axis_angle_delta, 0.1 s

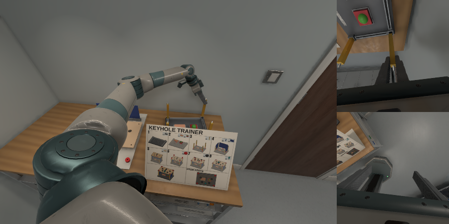R 467 -233 502, 0 0 -100, 0 -100 0, 128. L 780 425 189, 40 -38 -83, 68 73 -1, 15. Base. Head 47 41. Camera 114 63 723, 51 56 -66, 74 -68 0

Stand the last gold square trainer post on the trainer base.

right position: 0.0 0.0 0.0; rotation: 0.23 -0.97 -0.01 0.1
left position: 0.1 0.0 -0.3; rotation: 0.94 -0.14 -0.32 0.1; gripper: 0.0
base: 0.0 0.0 0.0
